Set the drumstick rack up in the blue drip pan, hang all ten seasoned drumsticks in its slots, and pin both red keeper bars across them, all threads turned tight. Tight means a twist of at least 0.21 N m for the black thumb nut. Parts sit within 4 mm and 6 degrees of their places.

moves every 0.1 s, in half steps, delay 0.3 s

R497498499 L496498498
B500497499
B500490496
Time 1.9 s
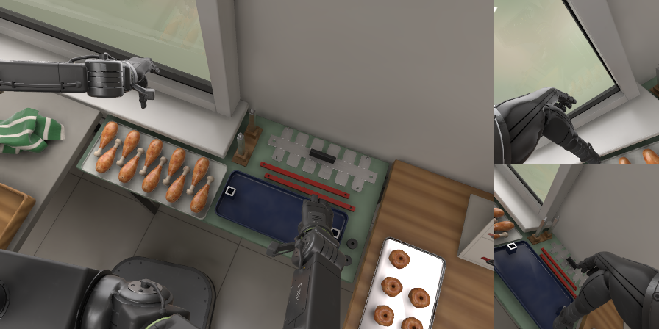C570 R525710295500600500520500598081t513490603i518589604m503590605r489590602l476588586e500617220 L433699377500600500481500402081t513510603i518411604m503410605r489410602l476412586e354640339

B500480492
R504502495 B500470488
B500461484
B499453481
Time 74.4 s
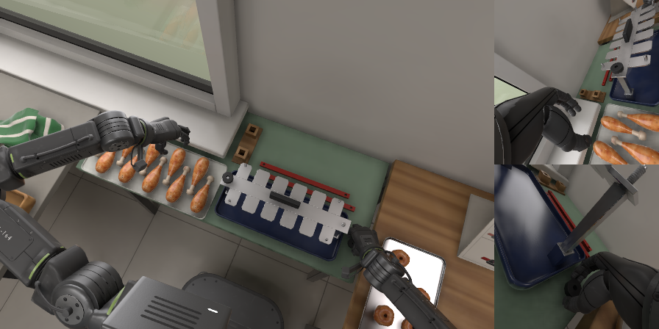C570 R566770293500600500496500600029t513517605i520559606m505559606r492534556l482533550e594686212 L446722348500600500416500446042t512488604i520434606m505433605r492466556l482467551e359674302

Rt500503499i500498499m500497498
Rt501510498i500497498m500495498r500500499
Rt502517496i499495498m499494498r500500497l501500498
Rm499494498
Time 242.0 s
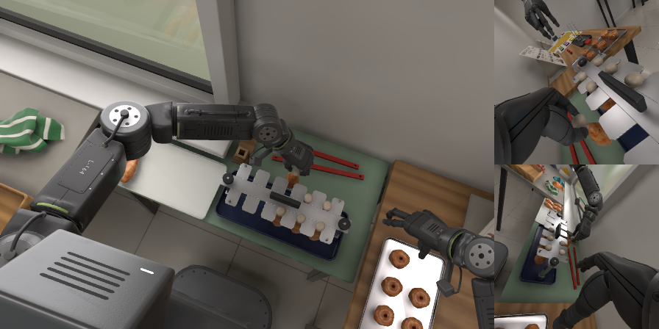C570 R577706286500600500439500579081t513489603i520588605m505590605r491534555l482533550e578651198 L524732334500600500408500538009t513476604i513445605m505463555r492465548l481465544e432672334

L483502461
L476502447
L475500443
L475500445e484490508
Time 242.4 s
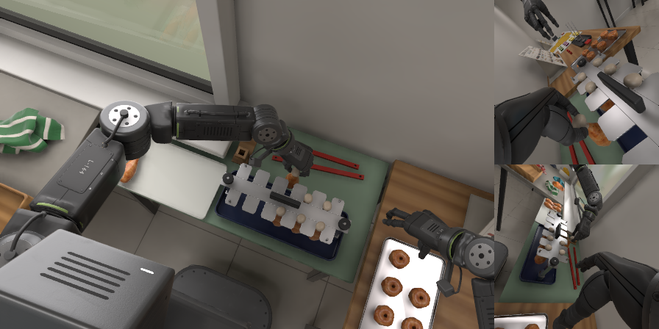C570 R577706286500600500439500579081t513489603i520588605m505590605r491534555l482533550e578651198 L524732333500600500408500538009t513476604i513445605m505463555r492465548l481465544e432672334

L480500454
L485502469
L492500484
hold
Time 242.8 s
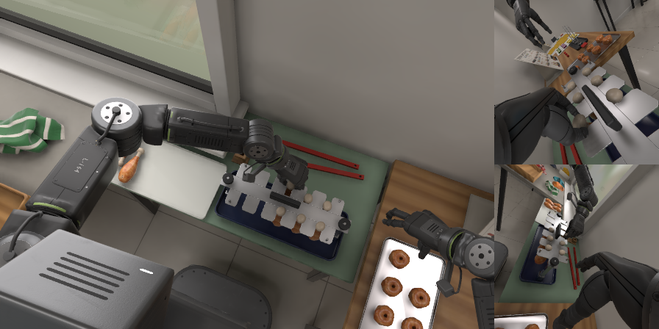C570 R577705286500600500439500579081t513489603i520588605m505590605r491534555l482533550e578651198 L520733324500600500408500538009t513476604i513445605m505463555r492465548l481465544e428671335

hold
hold
hold
hold
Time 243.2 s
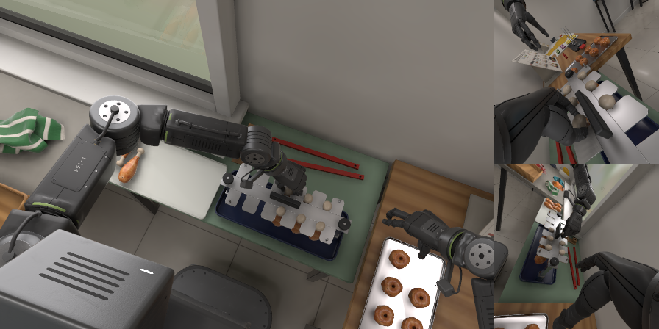C570 R577706286500600500439500579081t513489603i520588605m505590605r491534555l482533550e578651198 L519733321500600500408500538009t513476604i513445605m505463555r492465548l481465544e427670336

Lt500496499i501504499
Lt500499500i500501500
Lt500501500i500499500
Lt500502500i500498500
